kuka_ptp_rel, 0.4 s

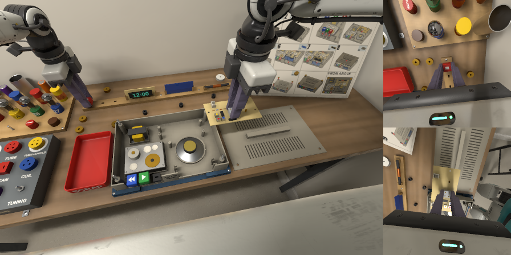R joints 111 44 -106 112 -77 83 -26, 416 -176 119, 0 0 -100, -100 -3 0, 21. L joints 98 26 -119 50 -67 76 -68, 616 285 34, 0 0 -100, 100 4 0, 25. Torso joints 325. Base. Head -10 55. Camera 141 -12 463, 56 -10 -82, -17 -99 0

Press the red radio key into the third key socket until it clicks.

R: PTP_REL {A1 -0.03, A2 -0.05, A3 -0.01, A4 -0.10, A5 0.01, A6 0.00, A7 -0.05}
R: GRIP(0.0)
L: PTP_REL {A1 9.10, A2 4.69, A3 0.64, A4 15.30, A5 -0.66, A6 3.51, A7 9.55}
L: GRIP(0.1)
